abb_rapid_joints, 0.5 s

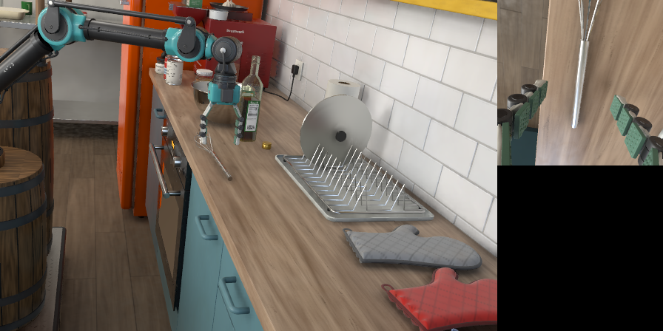R joints -62 47 89 -4 87 -117, 618 694 993, 9 2 -100, 1 100 2, 83. Camera 2014 324 1469, -89 30 -35, 27 95 13
MoveAbsJ [-62.2,47.4,88.9,-4.4,86.5,-116.9], vmax, fine, tool0;
g_MoveTo 83.5;

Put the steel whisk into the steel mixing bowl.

MoveAbsJ [-59.5,52.5,84.6,-0.2,90.1,-120.7], vmax, fine, tool0;
